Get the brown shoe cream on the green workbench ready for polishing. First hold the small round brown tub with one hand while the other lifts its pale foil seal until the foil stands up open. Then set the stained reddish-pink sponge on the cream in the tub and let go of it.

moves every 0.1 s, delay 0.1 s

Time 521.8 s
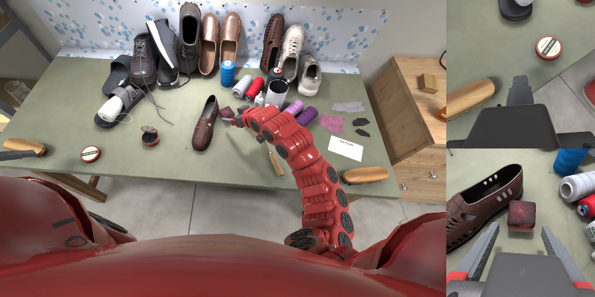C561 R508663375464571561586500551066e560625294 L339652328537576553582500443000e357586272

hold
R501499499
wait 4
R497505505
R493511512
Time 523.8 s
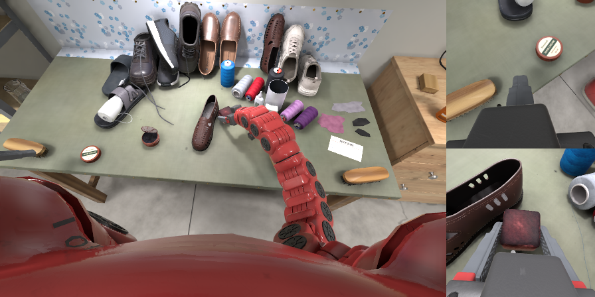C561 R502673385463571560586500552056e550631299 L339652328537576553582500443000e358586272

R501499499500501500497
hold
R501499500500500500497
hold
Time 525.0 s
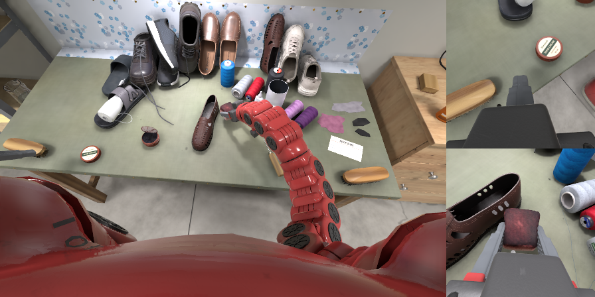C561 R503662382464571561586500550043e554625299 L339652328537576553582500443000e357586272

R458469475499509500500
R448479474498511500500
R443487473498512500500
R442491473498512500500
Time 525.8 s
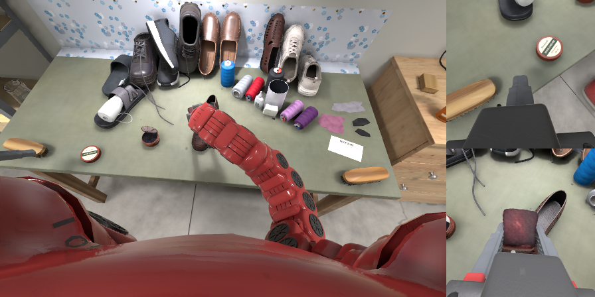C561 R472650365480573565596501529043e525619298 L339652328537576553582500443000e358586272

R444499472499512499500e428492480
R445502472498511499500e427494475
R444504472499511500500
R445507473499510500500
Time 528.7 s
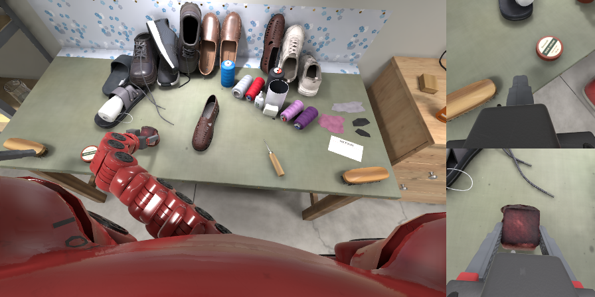C561 R427667354505576564600500492059e461610276 L339652328537576553582500443000e358586273

hold
hold
R501495497
R500490492
R500482486
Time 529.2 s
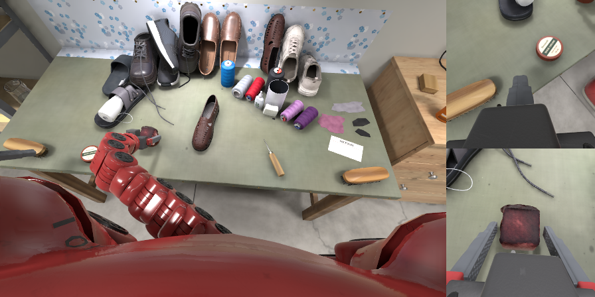C561 R427667354505576564600500492072e461610276 L339652328537576553582500443000e358586273

R499475480500500500500
R503471478499498500500
R505466479500494500500
R509465483500490500500
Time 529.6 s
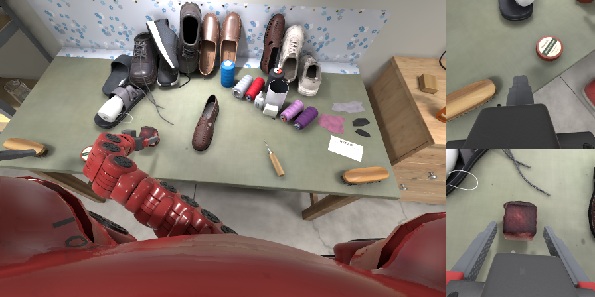C561 R427660348505577564600500492072e464612275 L339652328537576553582500443000e358586273

R512466486500487500500
R513471489500487499500
R512476491500489499500
R510483494500492499500e516496511
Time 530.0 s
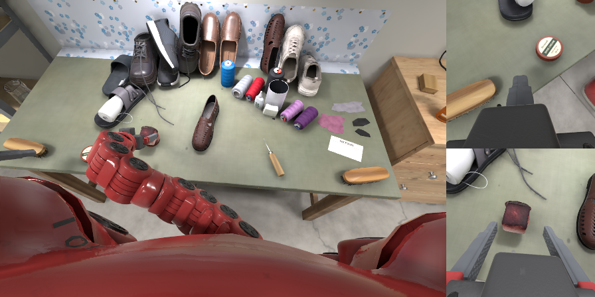C561 R429650343497577564600501504072e474614278 L339652328537576553582500443000e358586273

R506490497e509496507
Re503496504
hold
hold
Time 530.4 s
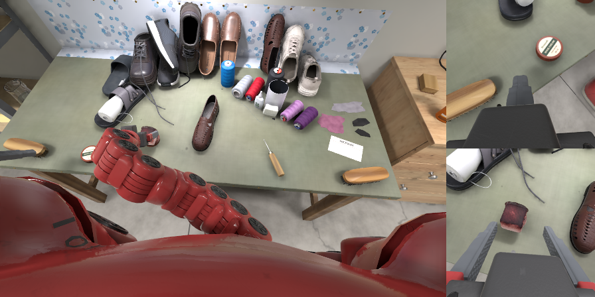C561 R432645342491576564599500513072e479614280 L339652328537576553582500443000e358586273

hold
hold
hold
hold
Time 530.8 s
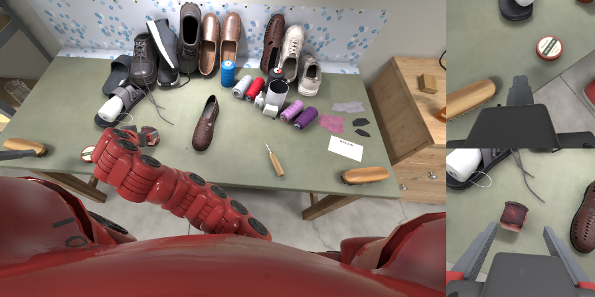C561 R432645341492577564599500513072e479613280 L339652328537576553582500443000e358586273

hold
hold
hold
hold
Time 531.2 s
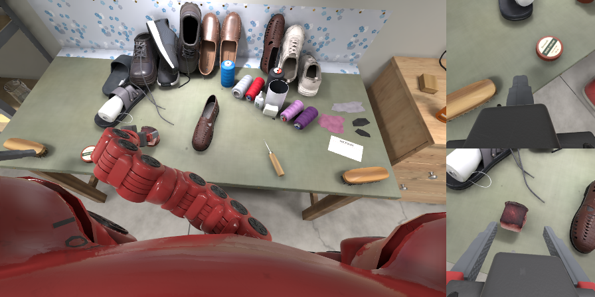C561 R432645342492577564599500513072e479613280 L339652328537576553582500443000e358586273

done
